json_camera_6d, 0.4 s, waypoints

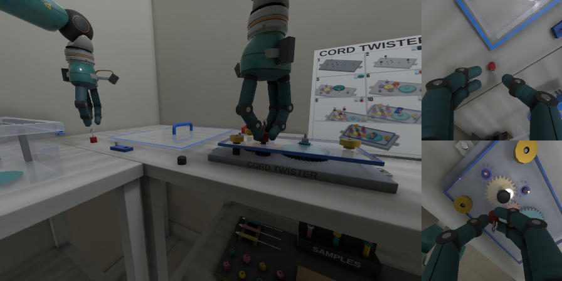R 94 -18 270, 4 98 21, 90 -13 42, 5, tips 0 -11 145, 12 11 146, -12 10 146. L -346 -60 433, 0 98 20, 40 19 -90, 30, tips 0 24 146, 12 -23 147, -12 -23 147. Base. Head 28 12. Camera 98, 0 -98 -21
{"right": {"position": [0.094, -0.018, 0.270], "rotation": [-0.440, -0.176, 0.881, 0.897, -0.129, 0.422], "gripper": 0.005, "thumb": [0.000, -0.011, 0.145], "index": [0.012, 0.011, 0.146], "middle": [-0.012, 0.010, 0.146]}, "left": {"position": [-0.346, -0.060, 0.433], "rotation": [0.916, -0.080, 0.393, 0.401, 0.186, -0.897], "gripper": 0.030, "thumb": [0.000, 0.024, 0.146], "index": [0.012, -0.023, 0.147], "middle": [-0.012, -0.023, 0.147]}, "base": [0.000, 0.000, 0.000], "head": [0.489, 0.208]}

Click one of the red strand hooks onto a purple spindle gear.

{"right": {"position": [0.094, -0.017, 0.270], "rotation": [-0.439, -0.176, 0.881, 0.897, -0.129, 0.422], "gripper": 0.007, "thumb": [0.000, -0.013, 0.145], "index": [0.012, 0.013, 0.146], "middle": [-0.012, 0.011, 0.147]}, "left": {"position": [-0.347, -0.060, 0.433], "rotation": [0.916, -0.080, 0.393, 0.402, 0.186, -0.897], "gripper": 0.030, "thumb": [0.000, 0.024, 0.146], "index": [0.012, -0.023, 0.147], "middle": [-0.012, -0.023, 0.147]}, "base": [0.000, 0.000, 0.000], "head": [0.489, 0.208]}
